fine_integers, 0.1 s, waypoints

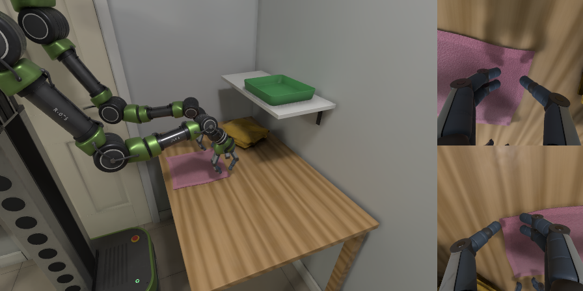R 644 -134 845, 0 0 -100, -99 10 0, 32, tips 0 -25 145, 12 24 147, -12 23 146. L 635 86 837, 0 0 -100, 99 10 0, 31, tips 0 25 145, 12 -24 146, -12 -23 146. Base. Camera 367 -887 1457, 27 81 -52, 94 -33 -3
64370,-13425,84508,-21047,23293,-69,3154,0,-2488,14515,1152,2407,14654,-1152,2347,14635,63475,8650,83661,-21052,-23305,-3,3142,0,2491,14528,1152,-2376,14645,-1151,-2348,14637,0,0,0

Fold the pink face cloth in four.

64807,-11565,83549,-20504,23600,-208,3168,0,-2490,14505,1152,2407,14618,-1151,2381,14644,64608,10421,83483,-20805,-23627,-67,3116,0,2518,14534,1152,-2413,14654,-1151,-2385,14646,-46,4,0
